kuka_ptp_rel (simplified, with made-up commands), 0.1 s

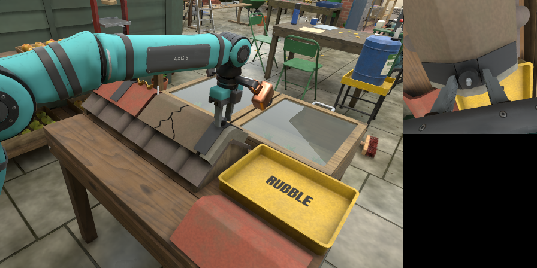R joints 12 20 74 0 85 81, 845 -167 199, 0 0 -100, 100 -5 0, 44. Base. Camera 217 -544 618, 68 49 -55, 62 -78 6

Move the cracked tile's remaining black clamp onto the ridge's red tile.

PTP_REL {A1 -0.09, A2 -0.04, A3 0.08, A4 0.00, A5 -0.04, A6 0.09}
